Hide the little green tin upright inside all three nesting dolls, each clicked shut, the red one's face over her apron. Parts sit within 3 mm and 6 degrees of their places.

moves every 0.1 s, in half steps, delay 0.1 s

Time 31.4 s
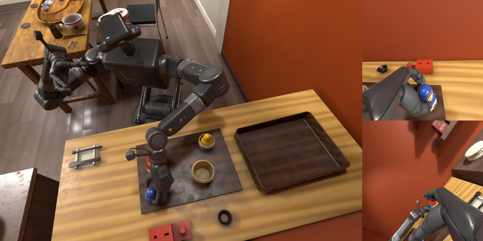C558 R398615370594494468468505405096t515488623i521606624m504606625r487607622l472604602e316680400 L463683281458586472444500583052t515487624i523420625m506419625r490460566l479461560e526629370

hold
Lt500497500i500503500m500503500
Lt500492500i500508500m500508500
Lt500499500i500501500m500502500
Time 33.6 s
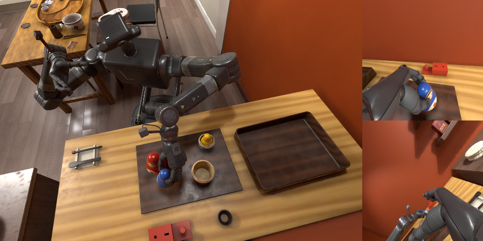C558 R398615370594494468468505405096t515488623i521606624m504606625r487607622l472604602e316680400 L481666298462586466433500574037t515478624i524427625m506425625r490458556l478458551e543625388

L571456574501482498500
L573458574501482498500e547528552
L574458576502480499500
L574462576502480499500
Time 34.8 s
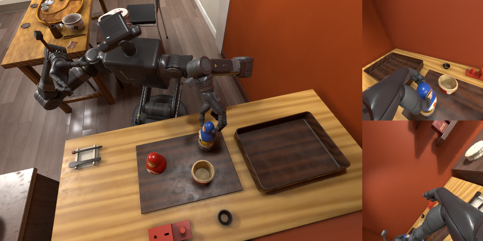C558 R398615370594494468468505405096t515488623i521606624m504606625r487607622l472604602e316680400 L520655336475587457414500551037t515478624i524427625m506425625r490458556l478458551e564651412

hold
L498514501503500497500
L498532501505500497500
L496544501505500497500
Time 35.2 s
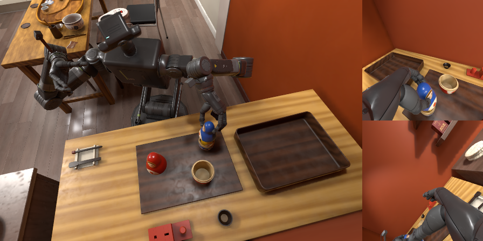C558 R398615370594494468468505405096t515488623i521606624m504606625r487607622l472604602e316680400 L520657336476588459414501551037t515478624i524427625m506425625r490458556l478458551e564652412

L499546502
L499540502
L499536502
L499524502
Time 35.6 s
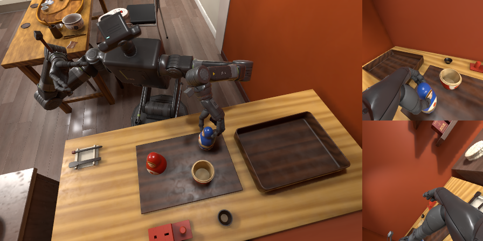C558 R398615370594494468468505405096t515488623i521606624m504606625r487607622l472604602e316680400 L519667336477589460414501551037t515478624i524427625m506425625r490458556l478458551e565658413

L499516502
L499512502
L499512502
L499512502
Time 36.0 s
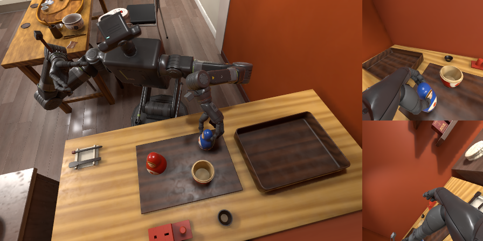C558 R398615370594494468468505405096t515488623i521606624m504606625r487607622l472604602e316680400 L519670336477588460414501551037t515478624i524427625m506425625r490458556l478458551e565661413

L499514502
L499506502
L498498501
L498488501
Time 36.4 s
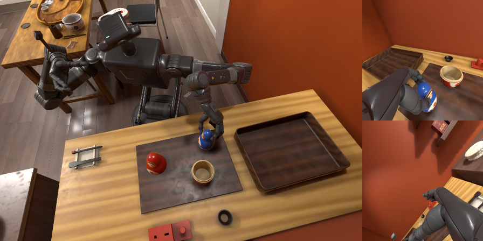C558 R398615370594494468468505405096t515488623i521606624m504606625r487607622l472604602e316680400 L519671336477588459414501551037t516478624i524426625m507425625r490458556l478458551e565660413

L499478502
hold
L499488504t504471491i498515496r500499500
hold
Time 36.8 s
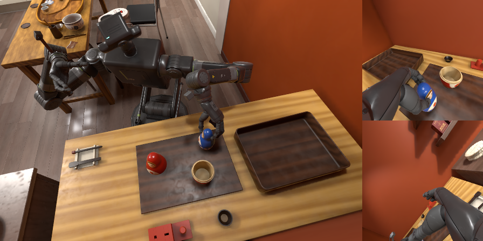C558 R398615370594494468468505405096t515488623i521606624m504606625r487607622l472604602e316680400 L519668336477589460414501551037t515478624i524427625m506425625r490458556l478458551e565658413

hold
hold
L498486501
L498470499
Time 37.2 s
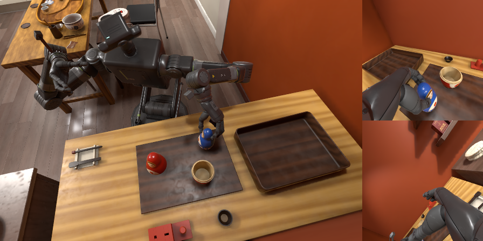C558 R398615370594494468468505405096t515488623i521606624m504606625r487607622l472604602e316680400 L519668336477589460414500551037t516478624i524427625m506425625r490457556l478458551e565658413

L498446492500502500500
L495428481500504500500
L491422459500504500500e480424480
L488428437499506498500e472420472
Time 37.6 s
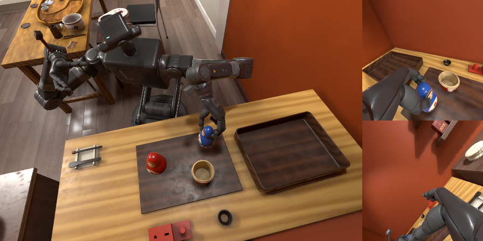C558 R398615370594494468468505405096t515488623i521606624m504606625r487607622l472604602e316680400 L519657332476589461415500553037t516478624i524427625m506426625r490457556l478458551e563645410

L482448418499506498500e464420466
L482466408498506501500
L481482404498506501500
L482494410498506499500t501471491
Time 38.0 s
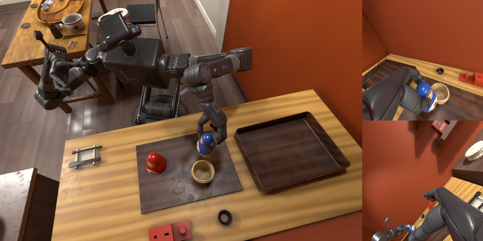C558 R398615370594494468468505405096t515488623i521606624m504606625r487607622l472604602e316680400 L515647314474589462417500556037t516478624i524427625m506426625r490457556l478458551e554630402

L487510433498504499500
L494520460
L498516484
hold
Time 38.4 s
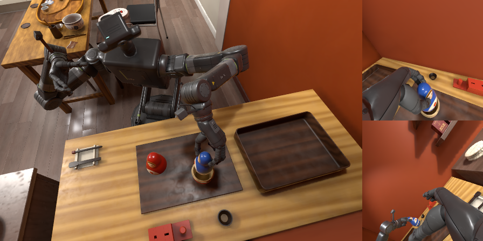C558 R398615370594494468468505405096t515488623i521606624m504606625r487607622l472604602e316680400 L513650301474589463419501558037t515478624i524427625m506425625r490457556l478458551e550627397

hold
hold
hold
L499518502
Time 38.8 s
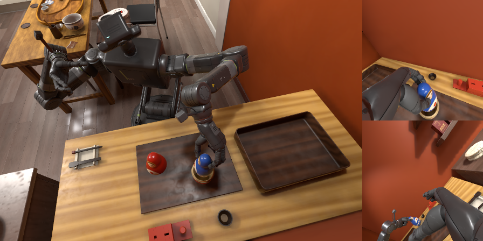C558 R398615370594494468468505405096t515488623i521606624m504606625r487607622l472604602e316680400 L513650301474589462419501558037t515478624i524427625m506425625r490457556l478458551e550627397

L499538502502500499500
L501552502
L499552502
L499552502
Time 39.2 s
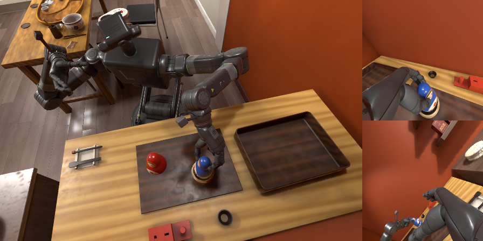C558 R398615370594494468468505405096t515488623i521606624m504606625r487607622l472604602e316680400 L513659301474589463419501558037t515478624i524427625m506425625r490457556l478458551e552631397

L499546502
L499532502
L499520504
L499508502
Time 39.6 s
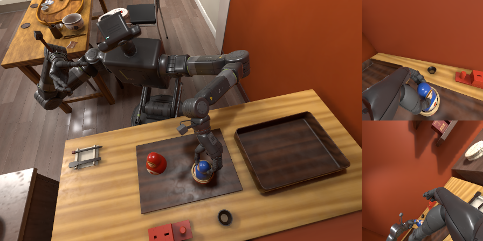C558 R398615370594494468468505405096t515488623i521606624m504606625r487607622l472604602e316680400 L513668301474589463419501558037t515478624i524427625m506425625r490457556l478458551e553633397

L499500502
hold
hold
Lt501485497i499508499m500508498
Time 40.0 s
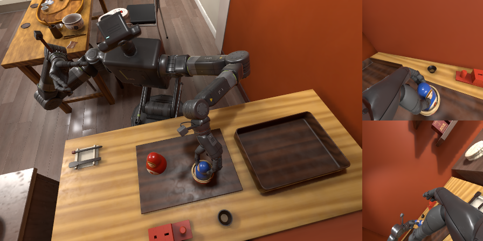C558 R398615370594494468468505405096t515488623i521606624m504606625r487607622l472604602e316680400 L513669301474589463419501558037t515478624i524427625m506425625r490457556l478458551e553634397

L499496502501500502500t500501500i500501500m500501500
Li500499500m500499500
Lt500501500i500498500m500498500
Lt500501500i500497500m500497500
Lt500502500i500497500m500497500
Lt500507500i500494500m500495500r500502503l501502502
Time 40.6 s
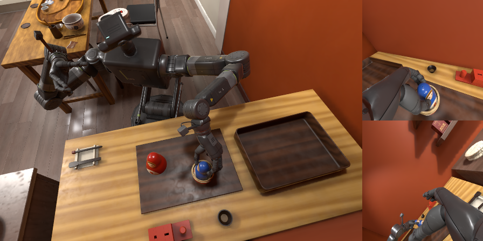C558 R398615370594494468468505405096t515488623i521606624m504606625r487607622l472604602e316680400 L513669301473589463419500558044t515482624i524423625m506422626r490457556l478458551e553634397

L499492502t500504500i500497500m500498500r500503504l500501502
L497472503t500508500i500493500m500494500r500502506l501502505
L493448504t500508500i500492500m500493500l500501503
L480428509500498500500i500493500r500500503l501503504e482470494
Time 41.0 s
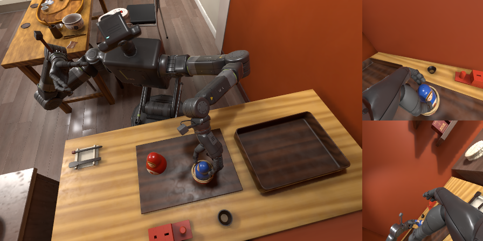C558 R398615370594494468468505405096t515488623i521606624m504606625r487607622l472604602e316680400 L512664301473589463419500558059t515490624i524416625m506416626r490460562l479460555e552632397

L463422518498496501500r500500502l501502503e475464490
L437450527498496501500r500500502
L414484533498496501500r500500502
L403508538499496502500r500500502l500499501
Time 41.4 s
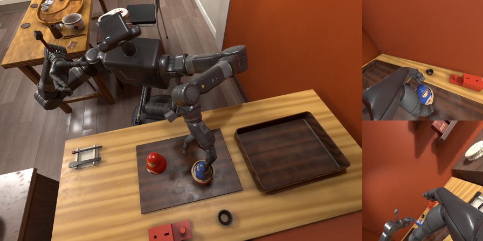C558 R398615370594494468468505405096t515488623i521606624m504606625r487607622l472604602e316680400 L500654306474589462417500556066t515494624i524413625m506412626r490460564l479462558e547624395

L403514538499496502500r500500502
L403516538499496502500l500499501
L403516538499496502500e444464467
L404522536499496502500l500500501e439468464
